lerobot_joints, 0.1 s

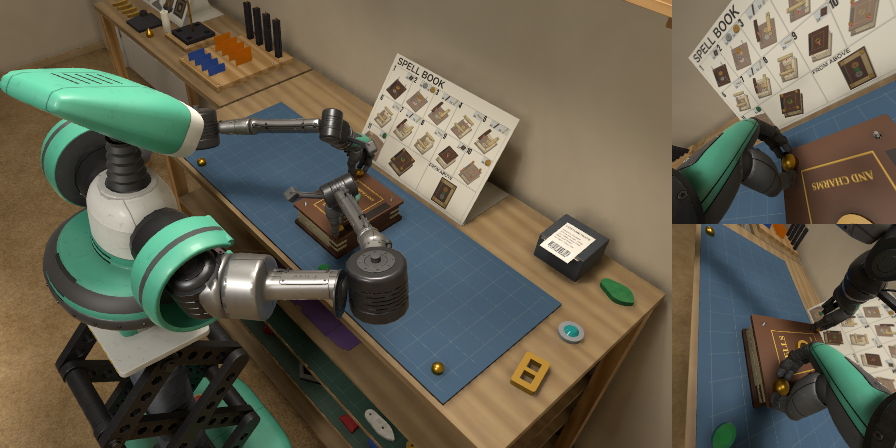R joints 110 52 -112 120 75 -44 26, 452 -74 89, 1 -4 -100, 66 75 -3, 24, tips 16 28 124, 24 65 125, 7 68 125, -10 43 56, -22 42 51. L joints 76 17 -68 77 32 -87 65, 631 51 89, 0 3 -100, -97 -24 0, 25, tips 14 -26 125, 23 -67 125, 5 -65 124, -10 -43 56, -22 -42 51. Torso joints 258. Base. Camera -193 -859 1081, 46 56 -70, 77 -63 0
{"right_j1.pos": 110.4, "right_j2.pos": 51.9, "right_j3.pos": -112.4, "right_j4.pos": 120.3, "right_j5.pos": 75.1, "right_j6.pos": -43.6, "right_j7.pos": 25.8, "right_grip.pos": 25, "right_thumb_x.pos": 16.1, "right_thumb_y.pos": 27.5, "right_thumb_z.pos": 124.2, "right_index_x.pos": 23.5, "right_index_y.pos": 64.8, "right_index_z.pos": 124.7, "right_middle_x.pos": 6.5, "right_middle_y.pos": 68.0, "right_middle_z.pos": 125.4, "right_ring_x.pos": -10.1, "right_ring_y.pos": 42.9, "right_ring_z.pos": 56.1, "right_little_x.pos": -22.1, "right_little_y.pos": 42.0, "right_little_z.pos": 51.0, "left_j1.pos": 75.6, "left_j2.pos": 17.3, "left_j3.pos": -67.6, "left_j4.pos": 77.3, "left_j5.pos": 32.2, "left_j6.pos": -86.5, "left_j7.pos": 65.2, "left_grip.pos": 26, "left_thumb_x.pos": 14.0, "left_thumb_y.pos": -25.9, "left_thumb_z.pos": 124.5, "left_index_x.pos": 23.3, "left_index_y.pos": -66.5, "left_index_z.pos": 125.0, "left_middle_x.pos": 5.4, "left_middle_y.pos": -65.4, "left_middle_z.pos": 124.0, "left_ring_x.pos": -9.9, "left_ring_y.pos": -42.6, "left_ring_z.pos": 55.9, "left_little_x.pos": -21.8, "left_little_y.pos": -41.7, "left_little_z.pos": 50.8, "t1.pos": 258.3, "forward.pos": 0.0, "left.pos": 0.0, "turn_left.pos": 0.0}

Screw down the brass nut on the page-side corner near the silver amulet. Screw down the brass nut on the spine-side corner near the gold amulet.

{"right_j1.pos": 107.3, "right_j2.pos": 51.9, "right_j3.pos": -109.8, "right_j4.pos": 113.4, "right_j5.pos": 97.1, "right_j6.pos": -41.6, "right_j7.pos": -11.0, "right_grip.pos": 23, "right_thumb_x.pos": 15.5, "right_thumb_y.pos": 29.0, "right_thumb_z.pos": 123.9, "right_index_x.pos": 23.7, "right_index_y.pos": 65.2, "right_index_z.pos": 124.9, "right_middle_x.pos": 6.5, "right_middle_y.pos": 68.2, "right_middle_z.pos": 125.5, "right_ring_x.pos": -10.6, "right_ring_y.pos": 42.2, "right_ring_z.pos": 56.8, "right_little_x.pos": -21.7, "right_little_y.pos": 42.0, "right_little_z.pos": 50.9, "left_j1.pos": 77.9, "left_j2.pos": 10.1, "left_j3.pos": -69.3, "left_j4.pos": 68.3, "left_j5.pos": 29.1, "left_j6.pos": -96.1, "left_j7.pos": 81.0, "left_grip.pos": 23, "left_thumb_x.pos": 16.4, "left_thumb_y.pos": -28.3, "left_thumb_z.pos": 124.4, "left_index_x.pos": 23.3, "left_index_y.pos": -65.7, "left_index_z.pos": 125.0, "left_middle_x.pos": 5.4, "left_middle_y.pos": -65.4, "left_middle_z.pos": 124.0, "left_ring_x.pos": -10.4, "left_ring_y.pos": -42.1, "left_ring_z.pos": 56.4, "left_little_x.pos": -21.0, "left_little_y.pos": -40.9, "left_little_z.pos": 51.5, "t1.pos": 258.8, "forward.pos": 0.0, "left.pos": -0.1, "turn_left.pos": 0.0}
